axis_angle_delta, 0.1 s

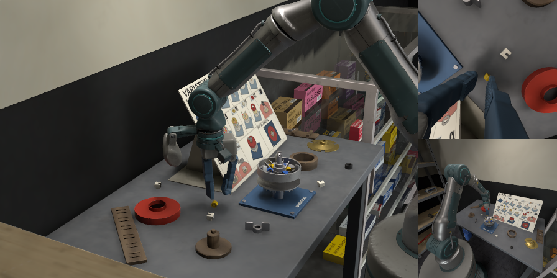R 524 193 41, 0 -6 -100, 57 82 -5, 21. Base. Camera -420 1112 719, 67 -64 -38, -70 -72 -1

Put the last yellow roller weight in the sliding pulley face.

position: 0.2 0.0 0.0; rotation: 0.31 -0.17 -0.93 14.4
base: 0.0 0.0 0.0
